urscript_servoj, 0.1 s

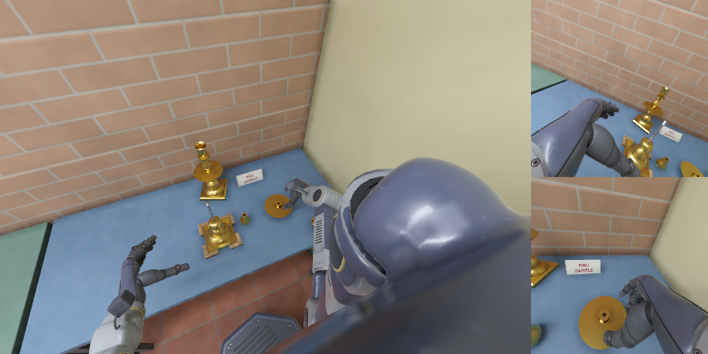R joints 44 -7 3 98 29 -55 -2, 405 -392 81, 33 33 -89, 71 -70 0, 45, tips 15 5 124, 15 88 125, 6 43 74, -10 40 66, -21 39 60. L joints -20 -26 1 126 14 -34 51, 387 34 241, 31 -78 -55, -94 -33 -6, 96, tips 15 12 123, 21 -106 124, 4 -106 125, -13 -107 122, -28 -104 102. Torso joints 705. Base. Camera 92 -47 762, 50 -39 -77, -61 -79 0
servoj([0.7727, -0.1160, 0.0452, 1.7119, 0.5036, -0.9621, -0.0272]) # right
rq_move(134) # right
set_thumb([0.015, 0.005, 0.124]) # right
set_index([0.015, 0.088, 0.125]) # right
set_middle([0.006, 0.043, 0.074]) # right
set_ring([-0.010, 0.040, 0.066]) # right
set_little([-0.021, 0.039, 0.060]) # right
servoj([-0.3436, -0.4623, 0.0103, 2.2025, 0.2361, -0.6017, 0.8934]) # left
rq_move(0) # left
set_thumb([0.015, 0.012, 0.123]) # left
set_index([0.021, -0.106, 0.124]) # left
set_middle([0.004, -0.106, 0.125]) # left
set_ring([-0.013, -0.107, 0.122]) # left
set_little([-0.028, -0.104, 0.102]) # left
set_torso([0.705])
set_base([0.000, 0.000, 0.0000])

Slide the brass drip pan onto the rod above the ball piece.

servoj([0.7677, -0.1175, 0.0329, 1.6847, 0.5011, -0.9288, -0.0264]) # right
rq_move(145) # right
set_thumb([0.015, 0.009, 0.124]) # right
set_index([0.015, 0.083, 0.125]) # right
set_ring([-0.010, 0.040, 0.065]) # right
